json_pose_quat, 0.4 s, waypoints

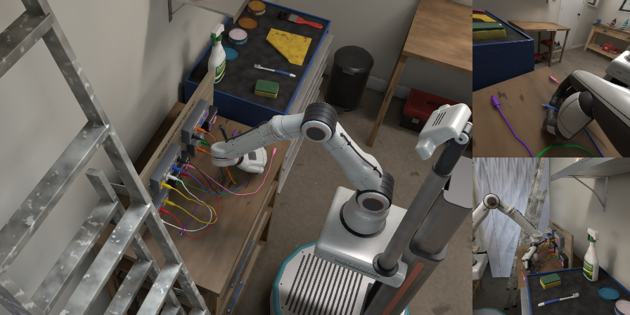R 556 -122 -4, 23 -36 -91, -85 -53 0, 0, tips 26 52 153, 26 78 155, 9 62 91, -14 58 81, -31 58 73. Base. Camera 177 1174 1737, 20 -58 -79, -92 -38 5
{"arm": {"position": [0.556, -0.122, -0.004], "rotation": [0.104, 0.855, -0.472, 0.189], "gripper": 0.000, "thumb": [0.026, 0.052, 0.153], "index": [0.026, 0.078, 0.155], "middle": [0.009, 0.062, 0.091], "ring": [-0.014, 0.058, 0.081], "little": [-0.031, 0.058, 0.073]}, "base": [0.000, 0.000, 0.000]}

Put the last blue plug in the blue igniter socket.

{"arm": {"position": [0.545, -0.106, 0.026], "rotation": [0.105, 0.855, -0.471, 0.188], "thumb": [0.025, 0.059, 0.150], "index": [0.028, 0.071, 0.151], "middle": [0.009, 0.064, 0.089], "ring": [-0.014, 0.061, 0.079], "little": [-0.030, 0.058, 0.073]}}
